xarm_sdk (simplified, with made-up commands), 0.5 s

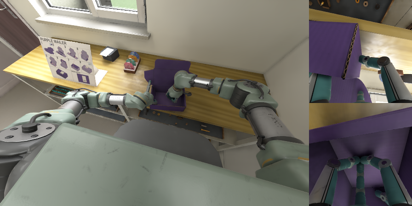R 529 3 16, 10 10 -99, -86 50 -3, 2, tips 0 -10 144, 8 3 143, -8 4 144. L 475 155 40, 61 -3 -79, -49 77 -41, 87, tips 0 2 141, 29 -23 149, -100 -58 125. Base. Head 15 59. Camera 90 20 659, 49 13 -86, 26 -97 0
right.set_servo_cartesian([528.6, 3.0, 16.3, -178.0, 7.8, -119.9])
right.set_gripper_position(14)
right.move_thumb(0.0, -10.1, 143.5)
right.move_index(7.7, 3.4, 143.1)
right.move_middle(-7.9, 4.1, 143.7)
left.set_servo_cartesian([474.5, 155.1, 39.9, -152.5, 27.0, -134.0])
left.set_gripper_position(520)
left.move_thumb(0.0, 2.1, 140.9)
left.move_index(29.2, -22.7, 149.1)
left.move_middle(-99.7, -57.7, 124.5)
base.move(0.0, 0.0, 0.0)
head.move(15.0, 59.1)

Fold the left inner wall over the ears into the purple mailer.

right.set_servo_cartesian([524.4, 40.4, 18.8, -191.9, 12.3, -138.0])
right.set_gripper_position(127)
right.move_thumb(0.0, -19.2, 147.6)
right.move_index(16.7, 9.8, 148.0)
right.move_middle(-14.5, 8.4, 146.9)
left.set_servo_cartesian([475.7, 151.0, 41.3, -152.3, 27.0, -133.9])
left.set_gripper_position(521)
left.move_thumb(0.0, -15.1, 127.7)
left.move_index(26.3, -14.0, 148.2)
left.move_middle(-96.8, -55.2, 127.5)
base.move(0.1, -0.1, 0.0)
head.move(14.9, 59.1)
